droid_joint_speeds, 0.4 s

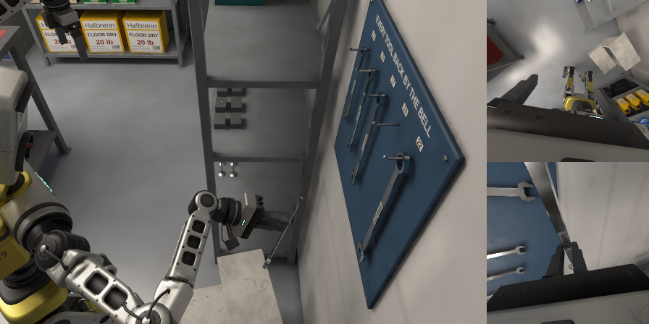R joints 118 84 -111 118 -151 81 -20, 486 -505 1094, 67 -64 -37, -39 12 -91, 15. L joints 165 19 -143 62 -27 115 -158, 376 222 1329, 0 0 -100, 0 -100 0, 110. Torso joints 376. Camera 32 -829 1919, 48 48 -73, 72 -70 0

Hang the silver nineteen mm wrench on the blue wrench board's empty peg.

[0.26, -0.09, 0.32, -0.21, 0.18, 0.12, -1.15, 1.00, 0.00, 0.00, 0.00, 0.00, 0.00, 0.00, 0.00, 0.00, 0.000]
